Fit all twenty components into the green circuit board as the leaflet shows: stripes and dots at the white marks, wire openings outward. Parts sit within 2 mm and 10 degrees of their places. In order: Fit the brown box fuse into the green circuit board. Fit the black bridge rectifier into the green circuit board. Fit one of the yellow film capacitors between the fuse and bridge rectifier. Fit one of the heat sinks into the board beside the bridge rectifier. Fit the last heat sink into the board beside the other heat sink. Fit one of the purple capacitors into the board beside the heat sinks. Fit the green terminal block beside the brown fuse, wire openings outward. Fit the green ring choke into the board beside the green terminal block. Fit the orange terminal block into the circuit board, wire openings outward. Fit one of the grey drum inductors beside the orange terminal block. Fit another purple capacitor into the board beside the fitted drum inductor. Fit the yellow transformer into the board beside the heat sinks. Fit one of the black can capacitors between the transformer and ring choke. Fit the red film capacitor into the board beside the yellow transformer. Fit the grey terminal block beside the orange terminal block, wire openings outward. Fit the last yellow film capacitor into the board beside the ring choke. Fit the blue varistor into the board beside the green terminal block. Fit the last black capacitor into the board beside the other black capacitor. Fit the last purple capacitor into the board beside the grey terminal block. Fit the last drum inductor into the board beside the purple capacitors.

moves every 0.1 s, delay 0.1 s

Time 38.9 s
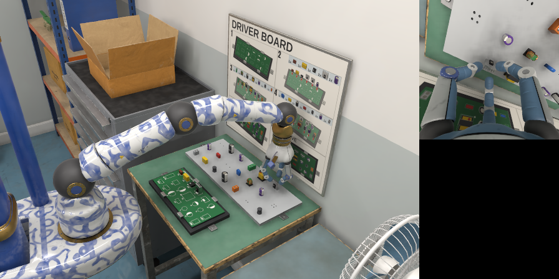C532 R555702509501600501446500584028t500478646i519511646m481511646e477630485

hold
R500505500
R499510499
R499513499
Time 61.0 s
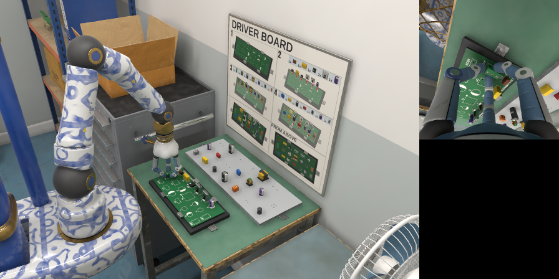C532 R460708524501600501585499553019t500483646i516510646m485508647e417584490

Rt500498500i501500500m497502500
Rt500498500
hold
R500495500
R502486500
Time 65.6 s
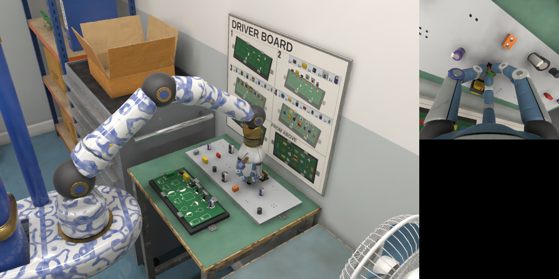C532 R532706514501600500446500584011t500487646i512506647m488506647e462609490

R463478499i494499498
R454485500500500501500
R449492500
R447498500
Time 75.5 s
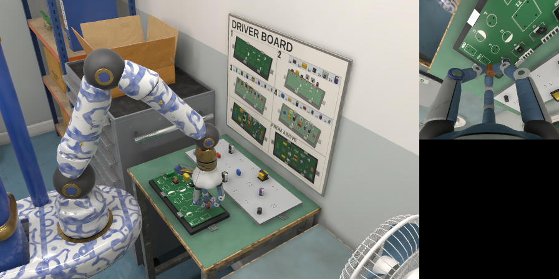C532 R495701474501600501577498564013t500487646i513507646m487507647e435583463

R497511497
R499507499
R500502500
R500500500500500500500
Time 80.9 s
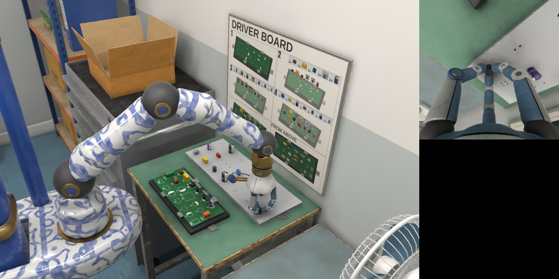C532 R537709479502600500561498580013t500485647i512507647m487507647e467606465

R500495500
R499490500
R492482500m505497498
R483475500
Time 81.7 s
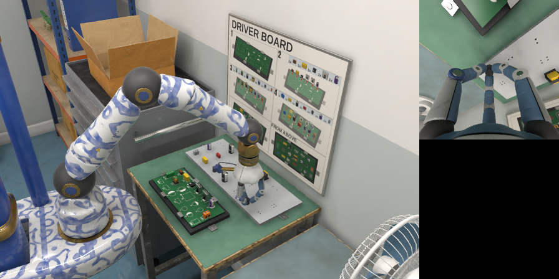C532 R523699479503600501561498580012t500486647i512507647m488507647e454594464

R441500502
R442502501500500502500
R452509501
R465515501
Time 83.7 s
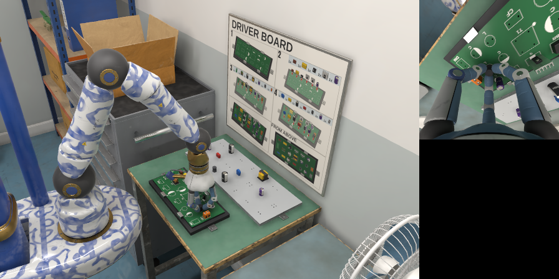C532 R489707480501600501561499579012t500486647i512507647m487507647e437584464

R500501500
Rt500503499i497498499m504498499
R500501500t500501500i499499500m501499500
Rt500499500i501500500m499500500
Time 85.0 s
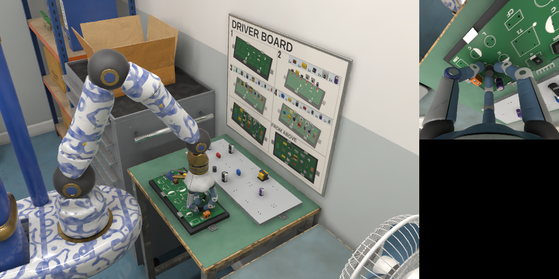C532 R489708480501600501561499579022t500481647i516510647m484509647e437584464

R500482504500501500500t500499499i502501499m499501499
R502479519500508500500
R504481536500516500500
R504488551500523501500i501500500m499501500
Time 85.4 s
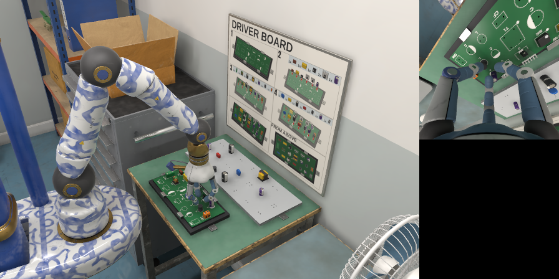C532 R490700485502600501567498574024t500480646i517510646m483509646e433582464

R504496560500528501500
R505500564500531500500
R505500565501534500500
R505500565501535500500
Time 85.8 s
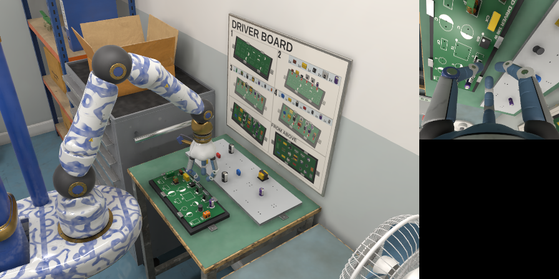C532 R492698511501600500591499541025t500480646i518510646m483510646e437585474

R505500565501536500500
R505500565501536499500
R505500564502535499500
R505500564502534499500
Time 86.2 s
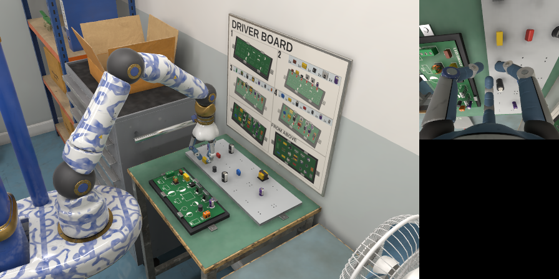C532 R494698538501600500599499489025t500480646i518510646m483510646e441593490

R505501564501532500500
R504503558501527500500
R504505549501522499500
R503510532501514499500
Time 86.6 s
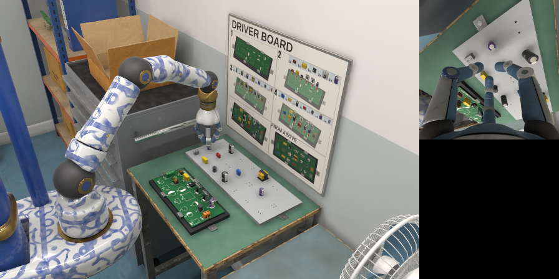C532 R496699564500600500586500448025t500480646i518510646m483510646e444605507

R502515518501507500500
R502511507
hold
hold
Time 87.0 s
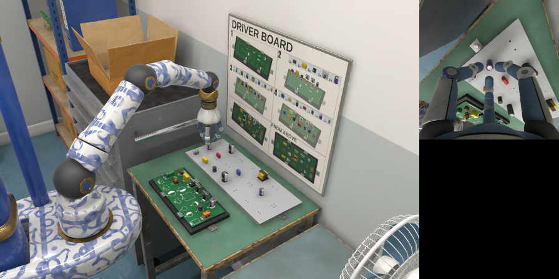C532 R496703571501600500580500440025t500480646i518510646m483510646e445613514

hold
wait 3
R501499500
hold
hold
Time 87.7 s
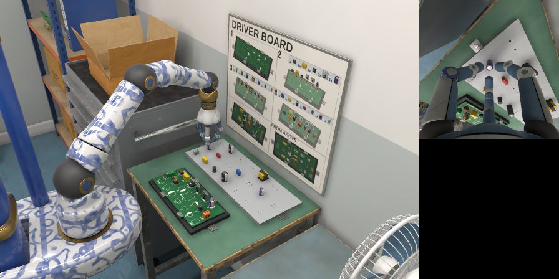C532 R497703571501600501580500440025t500480646i518510646m483510646e445613514

R500500499
hold
R500501500500501500500
R501504500499501499500
R501507499
R500508499
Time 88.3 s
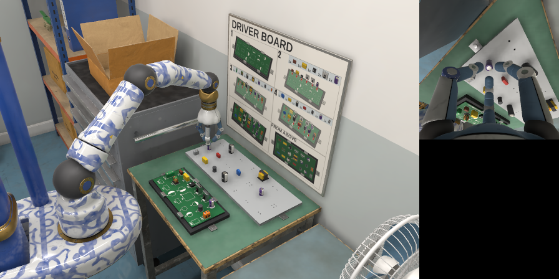C532 R497704571501600500580499439025t500480646i518510646m483510646e445614514

R500508500
R500508500
R500505500t500504500i496498500m504498500
R500502500
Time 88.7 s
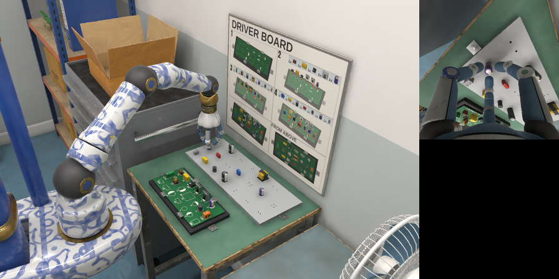C532 R497707571502600500580499440025t500480646i518510646m483510646e446615515

Rt500504500m504498500
Rt500504500i496498500m504498500
Rt500504500i496498500m504498500
Rt500504500i496498500m504497500
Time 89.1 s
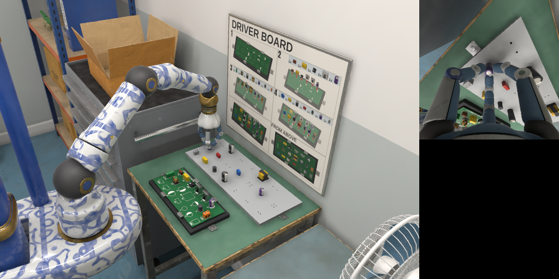C532 R497708571502600500580499440015t500485646i514508646m487508646e446615515

Rt500501499i499499499m502499499
Rt500503498i496498497m504497497
R500498500
R500493500i496498498
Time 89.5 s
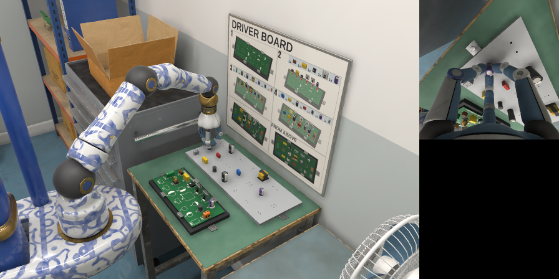C532 R497708571502600500580499440013t500486646i513507646m488507647e446615515

R499485496500498500500i497498499
R499476490500494500500
R497472477500487500500
R495474461500479500500
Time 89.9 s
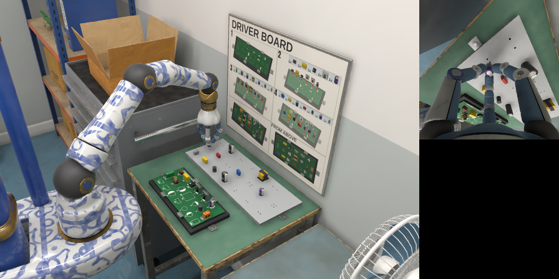C532 R497702569502600500582499443012t500486646i513507646m488507646e444611513

R493481449500473500500
R492490443499470501500
R492496441499468501500
R492499440499466501500
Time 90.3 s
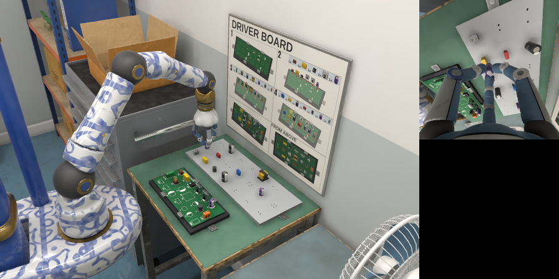C532 R494694550502600501597498476012t500486646i513507646m488507646e441597498

R491500440499465501500
R491500441499465501500
R491500440499466501500
R492500440499467501500
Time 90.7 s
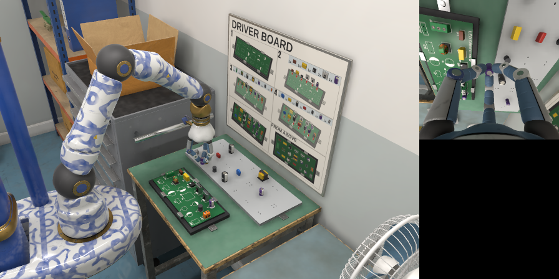C532 R490694524502600501597498526012t500486646i513507646m488507646e436587481

R492501440499469500500
R492504440499471500500
R492510448499474501500
R494518461499480501500
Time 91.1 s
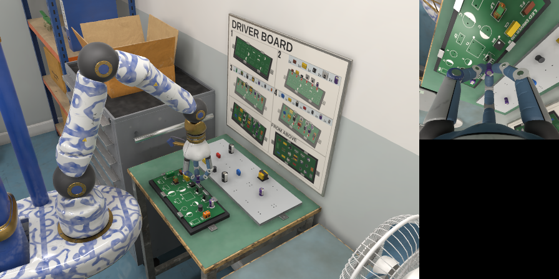C532 R486695499502600501575498566012t500486646i513507646m488507646e429582469

R496521476499488500500
R498517489499495500500
R499510497
R500504500
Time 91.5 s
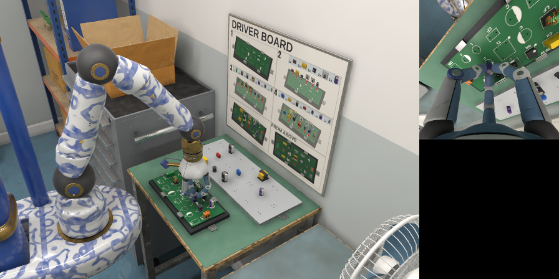C532 R485702487501600501560499580010t500487646i511506646m489506645e431582466

Ri498499499
hold
hold
R500500500m501500500
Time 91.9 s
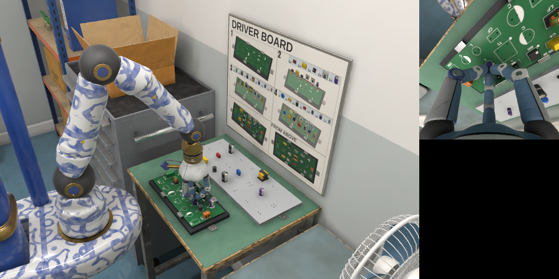C532 R485703487501600500561499580005t500489645i509505645m491505644e432582466

hold
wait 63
Rt500498501i502502501m498501501
Rt500494502i505503502m495503502
Rt500493502i507504502m493504502
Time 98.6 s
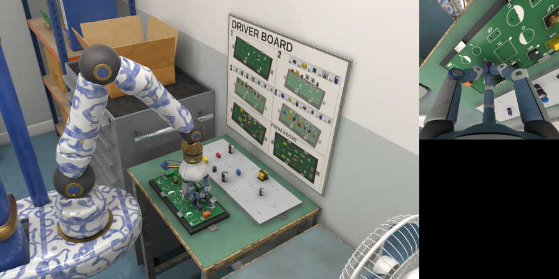C532 R485703487501600500561499580005t500489645i509505645m491505645e432582466

Rm493504501
hold
Rt500499500m498501500
hold
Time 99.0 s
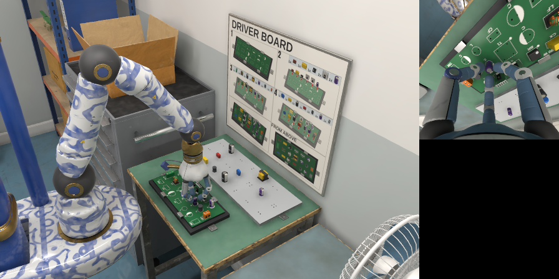C532 R485703487501600500561499580021t500482647i515509647m484509646e432582467

R501497500
R502489501
R507484505t500496500i504502500m497502500
R522488514500503500500t500491500i508504500m493504500
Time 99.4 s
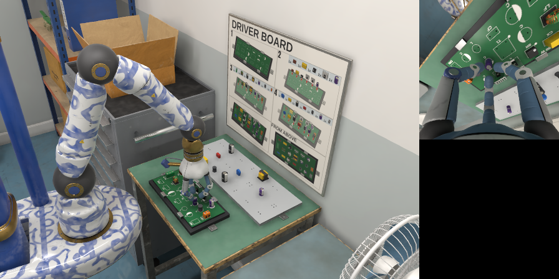C532 R485700488501600501561499580022t500481647i516509647m483509646e431582466

R537494522500505500500t500492500i507504500
R544498526500507500500
R546499527500508500500
R547500528500508500500
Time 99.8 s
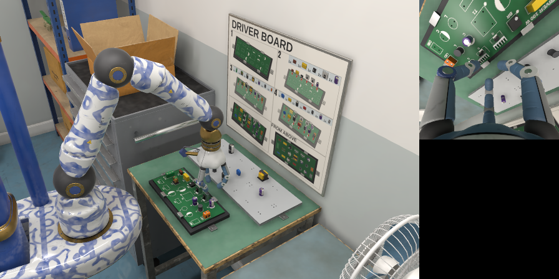C532 R501698497500600500567500574037t500473647i523513647m477513646e439586470

R548500529501508499500
R547500528501509499500
R547500528500509499500
R548501529500508498500
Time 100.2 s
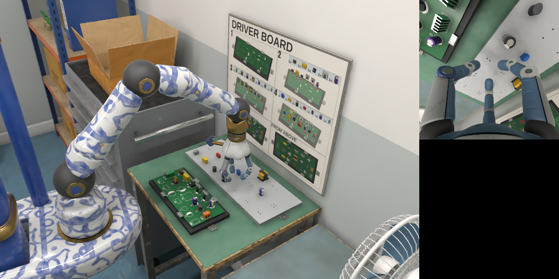C532 R521697509500600500576500565038t500473647i523513647m477513646e454596478

R547501528500508498500
R545502527501508498500
R539506523501506499500
R526512515501504499500
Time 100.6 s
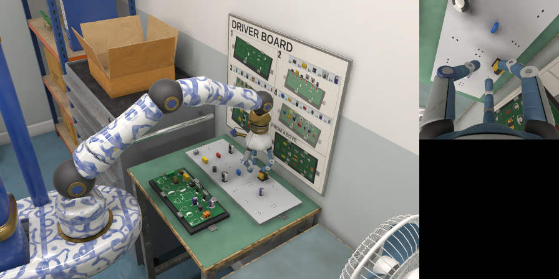C532 R540698521501600500582500557038t500473647i523513647m477513646e467613486

R514514508
R506509503
hold
R500500500500500499500
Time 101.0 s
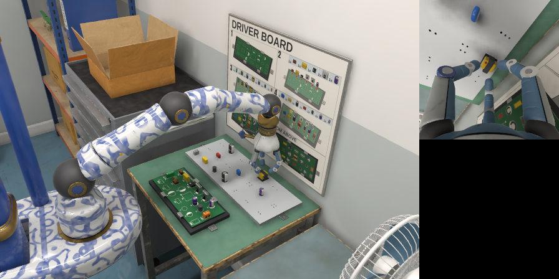C532 R546702524501600500584499555038t500473647i523513647m477513646e473624490

hold
R500500500
R500504499
R500507499500501499500
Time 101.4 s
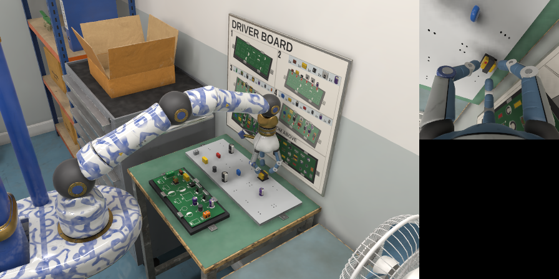C532 R546702524502600500584499555038t500473647i523513647m477513646e472624490

R500508500
R500508500
R500508500
R500507500t500505500i496498500m503498500
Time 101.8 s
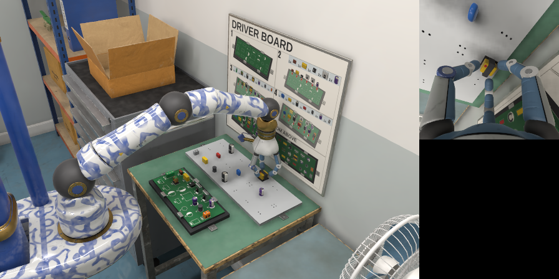C532 R546706524502600500584498554038t500473647i523513647m477513646e473624490

Rt500506500i495497500m504498500
Rt500506500
Rt500506500i495497500m504498500
Rt500501499i499500499m504498500
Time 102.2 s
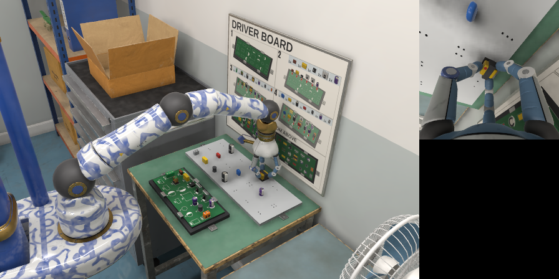C532 R546707524502600500584498554029t500478647i520511647m480512647e473625490

Rt500503498i497498498m502499499
Rt500505498i495497497m504497498
hold
R500499500
